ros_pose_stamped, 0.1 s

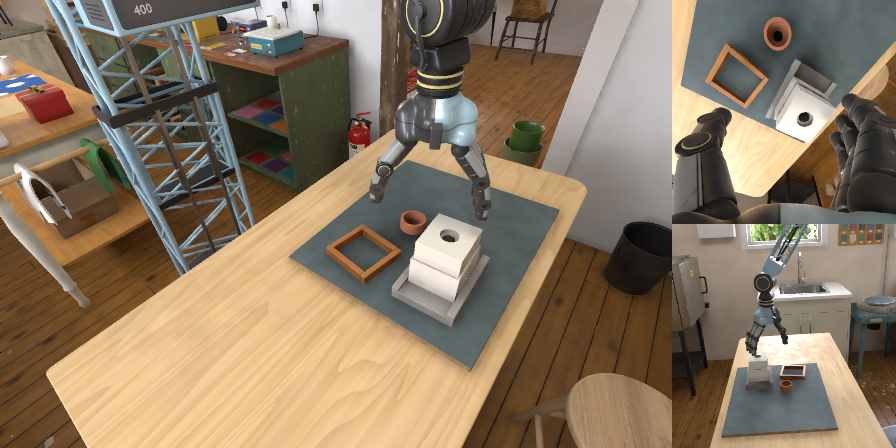R 784 62 193, 2 1 -100, 85 52 2, 146, tips 0 -85 177, 30 84 179, 0 84 179, -30 83 179. Base. Camera 1015 -380 550, -55 53 -65, 73 68 -6
pose: {position: {x: 0.7838, y: 0.0621, z: 0.1929}, orientation: {x: 0.489, y: 0.872, z: 0.010, w: 0.006}}
gripper: {position: 0.1456}
thumb: {thumb_x: 0.0000, thumb_y: -0.0853, thumb_z: 0.1769}
index: {index_x: 0.0303, index_y: 0.0844, index_z: 0.1789}
middle: {middle_x: 0.0000, middle_y: 0.0836, middle_z: 0.1789}
ring: {ring_x: -0.0303, ring_y: 0.0832, ring_z: 0.1785}
base: {forward: 0.0000, left: 0.0000, turn_left: 0.000}

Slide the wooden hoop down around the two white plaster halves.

pose: {position: {x: 0.7371, y: 0.0414, z: 0.1847}, orientation: {x: 0.375, y: 0.927, z: 0.004, w: 0.005}}
gripper: {position: 0.1341}
thumb: {thumb_x: 0.0000, thumb_y: -0.0803, thumb_z: 0.1779}
index: {index_x: 0.0303, index_y: 0.0822, index_z: 0.1798}
middle: {middle_x: 0.0000, middle_y: 0.0816, middle_z: 0.1797}
ring: {ring_x: -0.0303, ring_y: 0.0801, ring_z: 0.1794}
base: {forward: 0.0001, left: 0.0000, turn_left: 0.000}
